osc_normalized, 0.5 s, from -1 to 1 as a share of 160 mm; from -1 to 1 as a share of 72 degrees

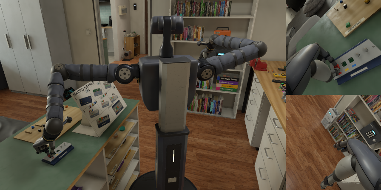R 461 -401 289, 0 0 -100, 100 0 0, 96, tips 15 -12 123, 21 106 124, 4 106 125, -13 107 122, -28 104 102. L -130 626 43, -1 -2 -100, -53 -85 2, 1, tips 17 -35 124, 16 -57 125, 7 -45 62, -11 -43 56, -22 -42 51. Base. Camera -983 264 714, 90 -12 -41, -14 -99 -2

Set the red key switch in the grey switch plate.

[0.000, 0.000, 0.000, 0.000, 0.000, 0.000, -1.00, 0.000, 0.000, 0.000, 0.000, 0.000, 0.000, 0.000, 0.000, 0.000, 0.000, 0.000, 0.000, 0.000, 0.000, 0.000, 0.000, 0.000, 0.000, 0.000, 0.000, 0.000, 1.00, -0.013, 0.059, 0.017, -0.014, -0.055, 0.022, 0.000, 0.000, 0.007, 0.008, 0.002, 0.003, 0.000, 0.000, 0.000, 0.000, 0.000, 0.000]
